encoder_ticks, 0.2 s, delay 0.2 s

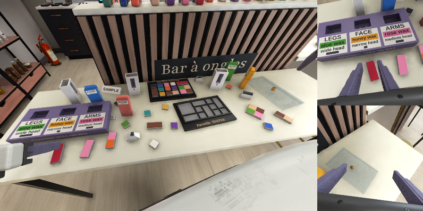R joints -30 65 73 105 -136 105 37, 283 -741 180, 26 -56 -79, -91 -42 0, 128. L joints 95 78 -98 142 -118 68 56, 415 250 58, 51 -12 -85, -24 -97 0, 41. Torso joints 263. Base. Camera 144 -28 430, 62 -24 -75, -35 -94 0
1706,2791,2874,3238,500,3240,2474,128,3133,2941,932,3666,710,2821,2680,41,263,0,0,2048

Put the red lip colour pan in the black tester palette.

1706,2791,2873,3238,501,3239,2474,128,3136,2873,946,3645,727,2905,2799,41,263,0,0,2048
